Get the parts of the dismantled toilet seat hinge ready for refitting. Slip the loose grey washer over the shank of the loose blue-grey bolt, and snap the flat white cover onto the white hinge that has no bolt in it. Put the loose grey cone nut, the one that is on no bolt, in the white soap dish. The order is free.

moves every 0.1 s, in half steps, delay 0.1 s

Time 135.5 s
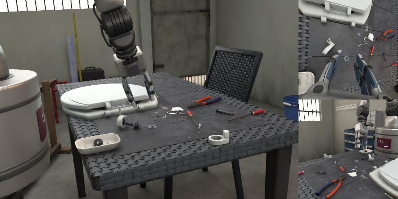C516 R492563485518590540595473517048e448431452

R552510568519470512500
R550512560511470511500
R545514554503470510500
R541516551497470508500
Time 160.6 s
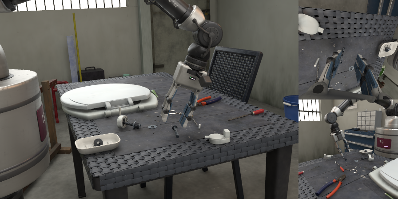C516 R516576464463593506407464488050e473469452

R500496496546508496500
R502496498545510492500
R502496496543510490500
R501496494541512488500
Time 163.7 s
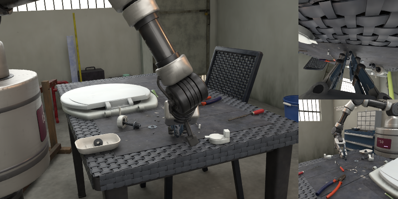C516 R517584462497561579400500496012e474477421

hold
hold
hold
hold
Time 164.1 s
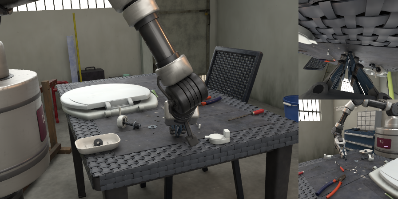C516 R517584462497561579400500496008e474477421

hold
R500490500
R500478500
R500462500496500502500
R498456502492496505500
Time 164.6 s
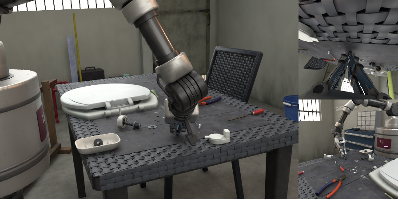C516 R517582462497561579400500496007e473475422

R499464506487490507500
R497478508477484510500
R497488508469482513500
R497494508463482513500
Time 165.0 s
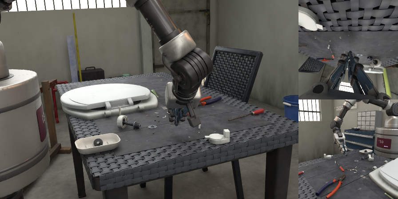C516 R517574463489569571401494490007e472467426

R497496510461484512500
R497498510459486510500
R497498510457486508500
R499498510456488506500
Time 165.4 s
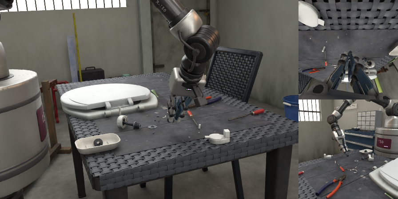C516 R516573465475584547403481482007e472463437

R497498510456490502500
R497498508456490500500
R497498508455492496500
R499500508455492492500
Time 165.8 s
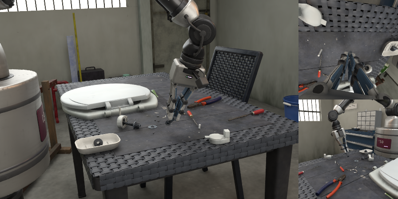C516 R515573467470594516405473482007e471461449

R499500510455492490500
R499498510455492488500
R499500510456492484500
R499500508460490482500
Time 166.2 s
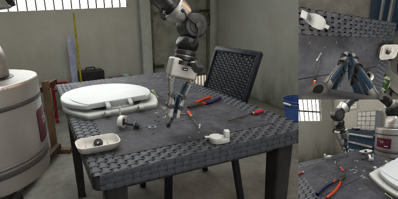C516 R515572469477596482404474485007e468461463

R499500508462490479500
R499500510462488477500
R499500510463486473500
R499500510467486473500
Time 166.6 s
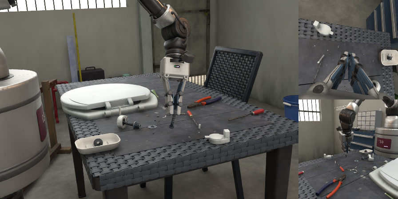C516 R515572471494589454402485484007e463461475

R499506510474488476500
R499512508480490482500
R500514504489494489500
R500512500495496494500
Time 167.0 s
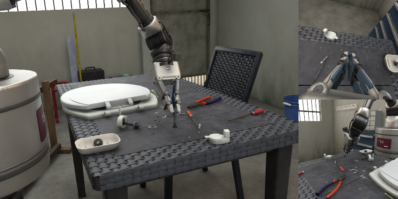C516 R515573473513577437403498477007e460463484

R500508500
R498504500
hold
hold
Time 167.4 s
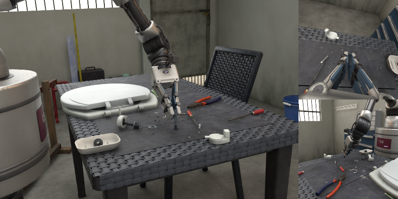C516 R515575473516575436403500475007e459465485

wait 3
R500504500
R500508500
R500512500
R500514500
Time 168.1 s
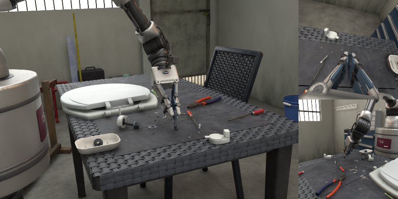C516 R515576473516575436403500475007e460465485

R500512500
R500510500
R500508500
hold
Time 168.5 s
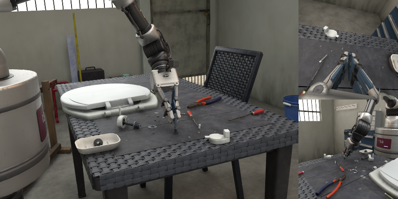C516 R515578473516575436403500475007e460467486

R500504500500500500500
R500504500500500500521
hold
hold
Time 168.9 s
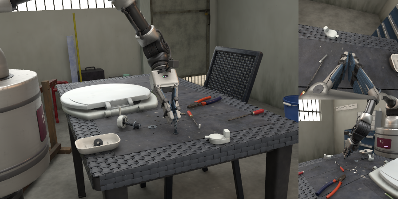C516 R515579473516575436403500475008e460468486

hold
hold
hold
hold
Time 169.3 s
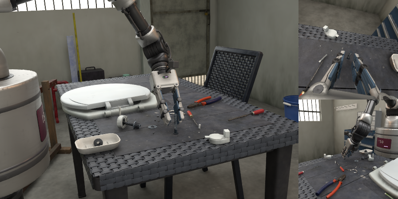C516 R515579473516575436403500475029e460468486

hold
R500494502
R499484506
R495470512
R494462519
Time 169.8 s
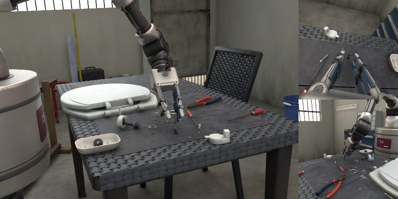C516 R515577474516575436403500475029e460467486

R486460521504506500500
R474468520510514501521
R455486518518524500500
R441506515522534502500
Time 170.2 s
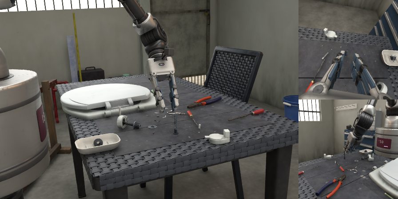C516 R511569478512578439402501482032e457460486

R441524511520534504500
R453532508516530505500
R472528505510518503500
R486520503504508502500
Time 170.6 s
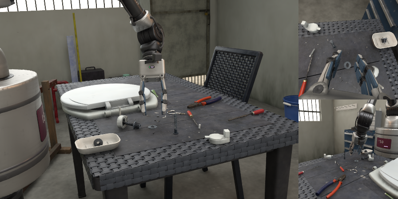C516 R499574481498586449400500505050e456457484

R496510500
hold
hold
hold
hold
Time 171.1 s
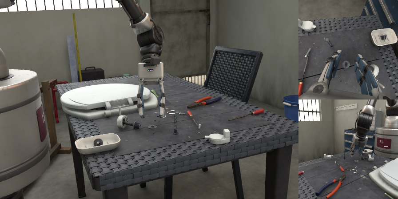C516 R499576481497586450400500506050e456458484

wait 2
R500502500500500500487
R500504500
R500510502
R500514502
R500520500
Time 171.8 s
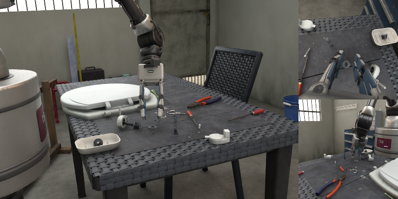C516 R499577481497586450400500506036e457458484

R500526500
R500528500
R500524500
R500516500
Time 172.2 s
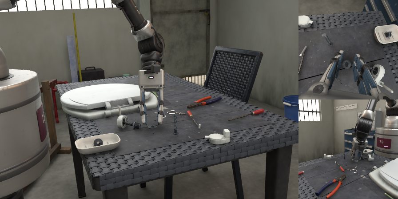C516 R499583481497586450400500506037e458462485

R500508500
hold
hold
R500504500502500500490
R500504500502500500490
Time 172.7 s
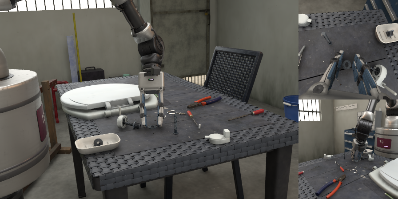C516 R499584481497586450400500506036e459464486

R500504502500500500490
R500504502500500500490
R500504500500500500490
hold
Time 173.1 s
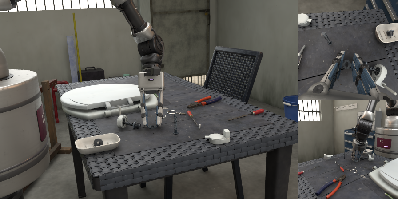C516 R499584481497587450400500506029e458464486

hold
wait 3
R500500500
R500494500
R506480499500498500500
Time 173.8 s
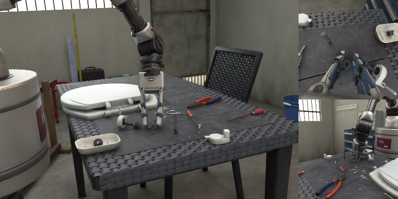C516 R499584481497587450400500506029e458464486

R514464497
R530450493502496498500
R547442492502494498500
R565440490502492496500
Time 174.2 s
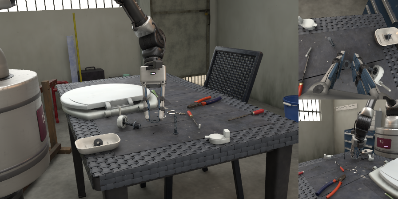C516 R502577480498587450400501504029e458459484

R573446489502492496500
R563462488500496500500
R547478490496502502500
R526496496496506504500
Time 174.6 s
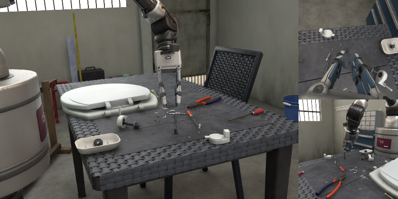C516 R516566478502588452400502500029e459457479

R512504499
R502506500498502500500
hold
hold
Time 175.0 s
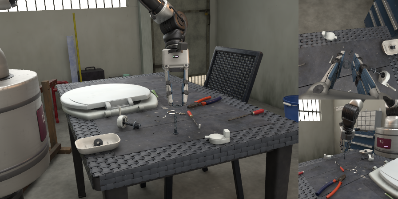C516 R519566477498587450400500503029e462462479

R500500500
hold
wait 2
R497500494
R497500488
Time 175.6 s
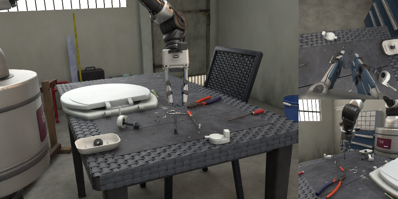C516 R519566477499586450400500503029e462462479

R496500476
R495502468
R493502463
R490502461
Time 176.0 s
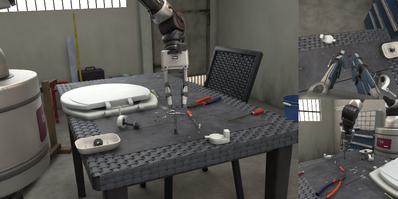C516 R518566472499586450400500503029e462459477

R493500465
R493502472
R497506484
R499506494
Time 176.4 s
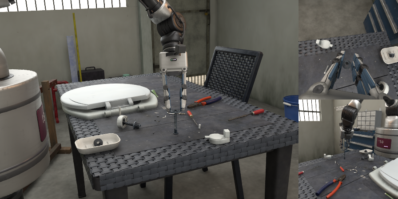C516 R517566465498586450400500503029e462456473

R500508498
R500508498
R500508500
R500506500
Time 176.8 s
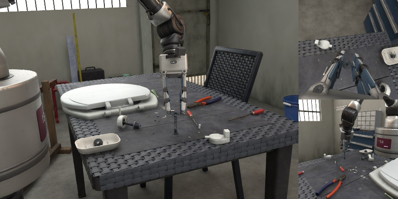C516 R517568464499586450400500503029e462457473

hold
hold
hold
R500504500
R500512500
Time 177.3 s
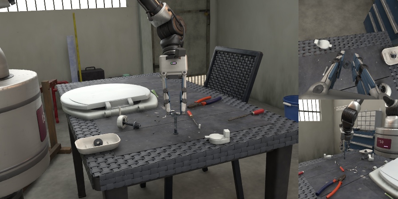C516 R517569465499586450400500503029e462457473

R500522500
R500530500
R500534500
R500536500
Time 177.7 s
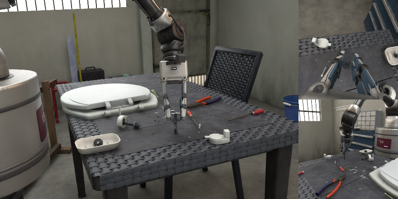C516 R517574464498586450400500503029e464460473

R500534500
R500530498
R502522498
R502516498
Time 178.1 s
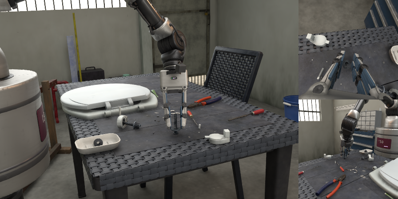C516 R517581464498586450400500503029e466465474

R502510498
R500506498
hold
R498502500500500500515
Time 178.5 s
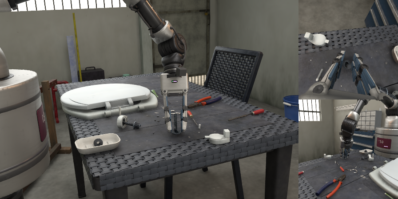C516 R517583464499586450400500503029e466467474

R500500500
hold
hold
hold
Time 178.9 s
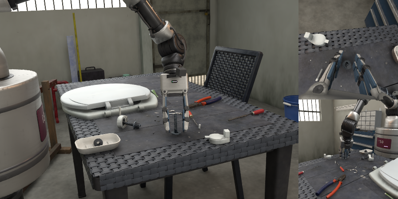C516 R517583464499586450400500503043e466467474

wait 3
R500494500
R498488502498498500500
R499484508490492501500
R497484516482486500500
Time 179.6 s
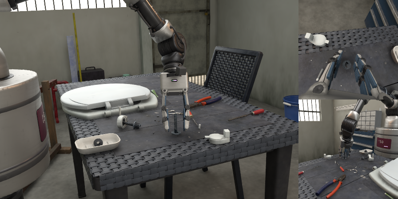C516 R517582464499586449400500503044e466466474

R496492524474480498500
R494500527468476497500
R494504527465474495500
R496502524467476495500
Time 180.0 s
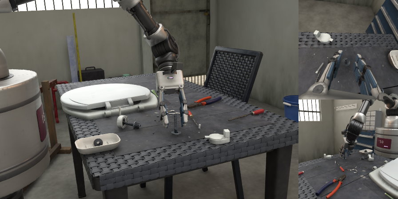C516 R516580468507576435401500489044e463470483

R496502518476484496500
R497502512486490497500
hold
R500500502498498498500
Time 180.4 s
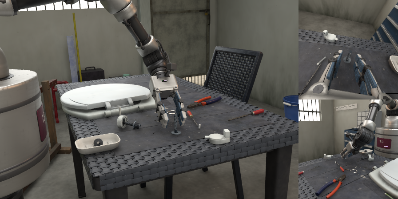C516 R515580472519562424403500476044e460477491

hold
R500502500500500500460
R500500498500500500460
R500500498500500500460
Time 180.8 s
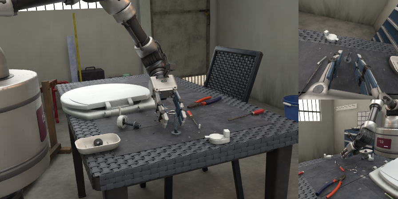C516 R515580473520561424403500475043e460478491

R500500500500500500463
hold
hold
hold
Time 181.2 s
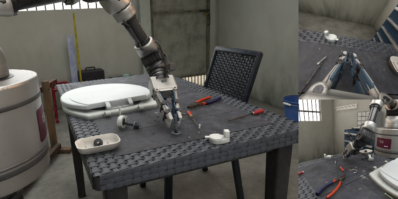C516 R515580473520561424403500475011e460478491

hold
hold
hold
hold
